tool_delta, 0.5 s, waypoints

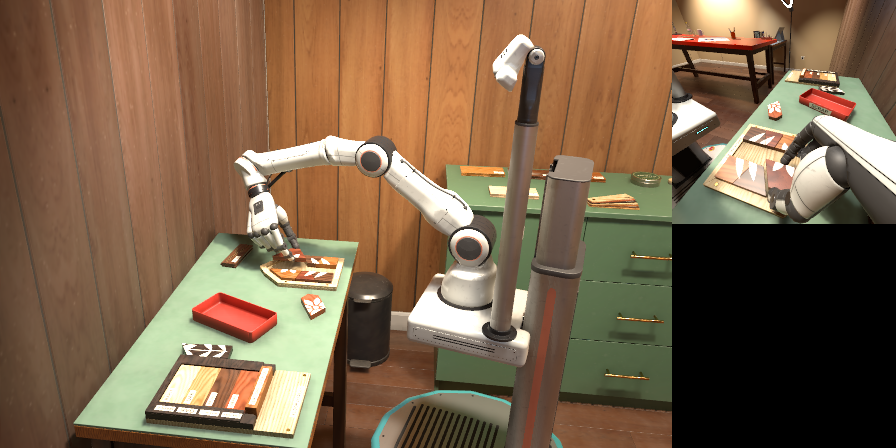R -124 822 1692, 52 85 1, -14 9 -99, 26, tips 21 34 176, 21 100 178, 9 64 89, -15 61 80, -32 60 72. Base. Camera 874, 0 40 92, 100 -1 0

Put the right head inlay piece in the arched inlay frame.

R497502508500501499485t501513498i501488498m500500500r500500500l501500500 B500500500
